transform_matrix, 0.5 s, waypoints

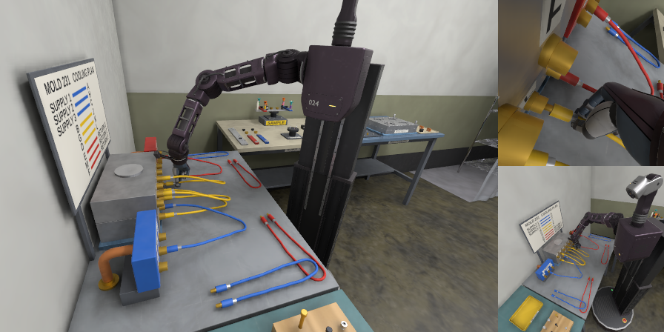R 346 -483 37, 29 20 -94, -72 -60 -35, 0, tips 14 35 103, 18 41 105, 5 34 103, -9 36 47, -18 35 43. Base. Camera 909 234 572, -76 -49 -44, -57 82 7
matrix: 0.627 -0.724 0.288 0.346 -0.778 -0.596 0.197 -0.483 0.030 -0.348 -0.937 0.037; gripper: 0.000; thumb: 0.014 0.035 0.103; index: 0.018 0.041 0.105; middle: 0.005 0.034 0.103; ring: -0.009 0.036 0.047; little: -0.018 0.035 0.043
base: 0.000 0.000 0.000

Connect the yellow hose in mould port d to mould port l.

matrix: 0.620 -0.735 0.274 0.368 -0.784 -0.582 0.215 -0.496 0.001 -0.348 -0.938 0.040; thumb: 0.015 0.054 0.094; index: 0.016 0.027 0.099; middle: 0.003 0.028 0.099; ring: -0.009 0.036 0.046
